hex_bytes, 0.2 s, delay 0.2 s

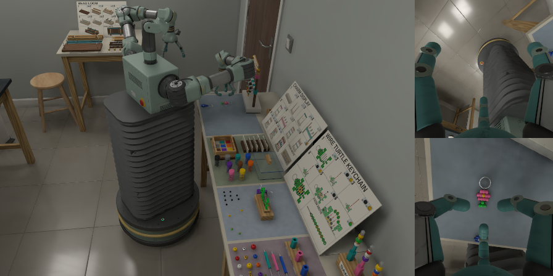R 140 1001 1762, 12 99 0, -15 2 -99, 49, tips 0 -33 133, 28 16 133, -28 16 133. L -207 832 1945, 0 100 0, 100 0 -6, 142, tips 0 82 146, 71 -41 147, -71 -41 147. Base. Camera 1867, 2 61 80, 100 -3 0

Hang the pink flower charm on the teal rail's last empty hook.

8027FF8098057EE7F8A85800800800800800800800800800800800800800800800000800800800800800800800800800800800800
